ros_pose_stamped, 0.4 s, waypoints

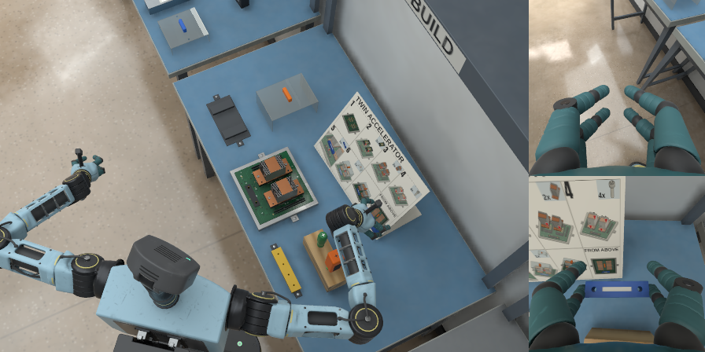R 492 -509 1069, 42 -50 -76, -76 -64 0, 80, tips 19 -48 131, 19 48 131, -19 51 131, -19 -51 131. L 498 456 1009, 67 23 -71, 33 -94 1, 19, tips 19 17 131, 19 -18 131, -19 -17 131, -19 18 131. Base. Camera -243 -334 2907, 40 10 -91, 22 -97 -1
right_pose: {position: {x: 0.4921, y: -0.5094, z: 1.0688}, orientation: {x: 0.851, y: -0.395, z: 0.312, w: 0.146}}
right_gripper: {position: 0.0801}
right_thumb: {thumb_x: 0.0190, thumb_y: -0.0484, thumb_z: 0.1308}
right_index: {index_x: 0.0186, index_y: 0.0479, index_z: 0.1311}
right_middle: {middle_x: -0.0186, middle_y: 0.0506, middle_z: 0.1307}
right_ring: {ring_x: -0.0186, ring_y: -0.0506, ring_z: 0.1307}
left_pose: {position: {x: 0.4980, y: 0.4564, z: 1.0088}, orientation: {x: -0.911, y: -0.156, z: -0.376, w: 0.061}}
left_gripper: {position: 0.0188}
left_thumb: {thumb_x: 0.0185, thumb_y: 0.0173, thumb_z: 0.1309}
left_index: {index_x: 0.0186, index_y: -0.0176, index_z: 0.1311}
left_middle: {middle_x: -0.0186, middle_y: -0.0175, middle_z: 0.1311}
left_ring: {ring_x: -0.0186, ring_y: 0.0180, ring_z: 0.1313}
base: {forward: 0.0000, left: 0.0000, turn_left: 0.000}

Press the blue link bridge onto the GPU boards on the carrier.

right_pose: {position: {x: 0.5199, y: -0.3763, z: 1.0834}, orientation: {x: 0.882, y: -0.328, z: 0.317, w: 0.120}}
right_gripper: {position: 0.0805}
right_thumb: {thumb_x: 0.0190, thumb_y: -0.0486, thumb_z: 0.1308}
right_index: {index_x: 0.0186, index_y: 0.0484, index_z: 0.1306}
right_middle: {middle_x: -0.0186, middle_y: 0.0337, middle_z: 0.1317}
right_ring: {ring_x: -0.0186, ring_y: -0.0339, ring_z: 0.1317}
left_pose: {position: {x: 0.4980, y: 0.4566, z: 1.0086}, orientation: {x: -0.911, y: -0.156, z: -0.376, w: 0.061}}
left_gripper: {position: 0.0189}
left_index: {index_x: 0.0186, index_y: -0.0179, index_z: 0.1309}
base: {forward: 0.0001, left: 0.0001, turn_left: 0.000}
